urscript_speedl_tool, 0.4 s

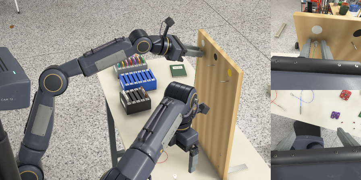R 96 824 792, 0 100 0, 60 0 -80, 110. L 196 686 1166, 91 34 24, 26 0 -97, 26. Camera 1905, -2 59 81, 100 4 0

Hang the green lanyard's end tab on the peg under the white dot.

speedl(in_tool([0.000, 0.000, 0.000, 0.00, 0.00, 0.00]), a=5) # right
rq_move(0) # right
speedl(in_tool([-0.029, 0.002, -0.106, 0.00, 0.01, -0.01]), a=5) # left
rq_move(116) # left
